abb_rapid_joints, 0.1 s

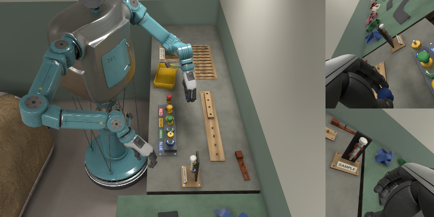R joints 84 71 -95 107 53 -49 51, 509 -360 167, 0 0 -100, 100 0 0, 40, tips 15 19 124, 24 74 125, 6 74 125. L joints 48 19 -43 103 39 -82 12, 505 50 179, 0 0 -100, -77 64 0, 19, tips 15 -27 124, 24 -60 126, 7 -62 125. Torso joints 358. Base. Camera 912 -910 1139, -35 61 -71, 87 49 -1
T_ROB_R: MoveAbsJ [84.0,71.2,-94.8,107.5,53.1,-49.4,51.1], vmax, fine, tool0;
T_ROB_R: g_MoveTo 39.8;
T_ROB_R: Set_thumb [15.5,19.4,124.3];
T_ROB_R: Set_index [23.5,74.1,125.3];
T_ROB_R: Set_middle [6.1,74.2,124.9];
T_ROB_L: MoveAbsJ [48.1,19.0,-43.5,102.7,38.6,-82.3,11.9], vmax, fine, tool0;
T_ROB_L: g_MoveTo 18.9;
T_ROB_L: Set_thumb [15.3,-27.3,124.0];
T_ROB_L: Set_index [24.1,-60.3,125.8];
T_ROB_L: Set_middle [6.6,-62.1,125.0];
Set_torso [358.1];
Set_base [0.0,0.0,0.0];

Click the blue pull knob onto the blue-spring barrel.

T_ROB_R: MoveAbsJ [83.9,71.3,-94.8,107.4,53.1,-49.3,51.1], vmax, fine, tool0;
T_ROB_R: Set_thumb [15.4,19.5,124.3];
T_ROB_R: Set_index [23.4,74.7,125.2];
T_ROB_R: Set_middle [6.1,75.0,124.8];
T_ROB_L: MoveAbsJ [48.9,16.1,-45.0,101.0,36.7,-82.4,13.1], vmax, fine, tool0;
T_ROB_L: g_MoveTo 4.2;
T_ROB_L: Set_thumb [20.4,-59.1,111.1];
T_ROB_L: Set_index [21.0,-43.3,119.4];
T_ROB_L: Set_middle [5.6,-47.2,118.0];
Set_base [0.0,-0.1,0.0];
